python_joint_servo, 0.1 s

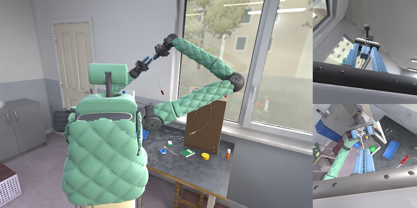R joints 21 115 31 122 136 -64 -150, 465 -318 808, 61 49 -62, 41 -87 -29, 1. L joints 76 2 -52 104 9 26 -55, 527 -286 798, -45 -59 67, -49 79 37, 30. Torso joints 713. Base. Camera -856 -110 856, 94 -17 -30, -16 -99 4
right.servo_j([0.368, 2.008, 0.549, 2.134, 2.369, -1.108, -2.614])
right.gripper.move(0.001)
left.servo_j([1.320, 0.033, -0.899, 1.810, 0.151, 0.446, -0.955])
left.gripper.move(0.030)
torso.move(0.713)
base.move(0.000, 0.000, 0.000)

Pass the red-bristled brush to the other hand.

right.servo_j([0.374, 2.003, 0.548, 2.135, 2.368, -1.113, -2.612])
right.gripper.move(0.000)
left.servo_j([1.321, 0.031, -0.900, 1.811, 0.151, 0.443, -0.956])
base.move(-0.005, 0.000, -0.046)
